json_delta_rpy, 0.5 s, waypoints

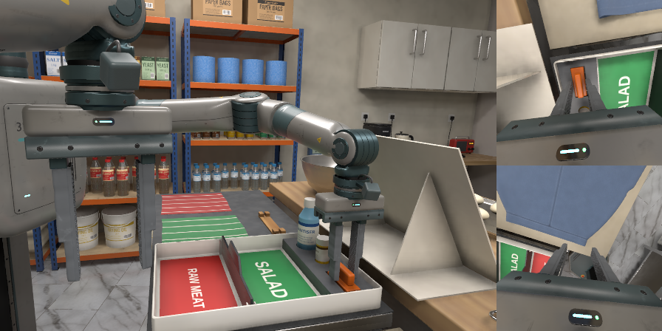R 450 -289 216, 0 1 -100, -82 -58 0, 61. L 742 65 51, 0 0 -100, -91 -42 0, 32. Base. Camera 654 -593 387, -17 97 -18, 98 18 3

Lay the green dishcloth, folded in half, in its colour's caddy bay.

{"right": {"position": {"x": 12.1, "y": 57.3, "z": -24.4}, "rotation": {"roll": 0.7, "pitch": 0.4, "yaw": -8.8}, "grip": 0.38}, "left": {"position": {"x": -83.3, "y": 26.1, "z": 46.3}, "rotation": {"roll": -1.0, "pitch": 0.0, "yaw": -7.2}}, "base": {"forward": -0.1, "left": 0.2, "turn_left": 0.0}}
